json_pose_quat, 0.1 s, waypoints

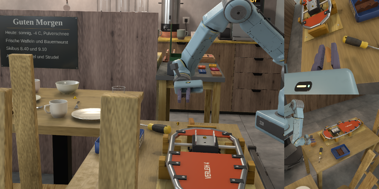R 568 28 108, 33 83 -46, 90 -42 -11, 18. Base. Camera 1077 1417 445, -25 -95 -21, -97 25 2
{"arm": {"position": [0.568, 0.028, 0.108], "rotation": [0.321, -0.735, -0.434, -0.411], "gripper": 0.018}, "base": [0.000, 0.000, 0.000]}

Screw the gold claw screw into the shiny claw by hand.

{"arm": {"position": [0.560, -0.033, 0.054], "rotation": [0.344, -0.649, -0.453, -0.505]}}
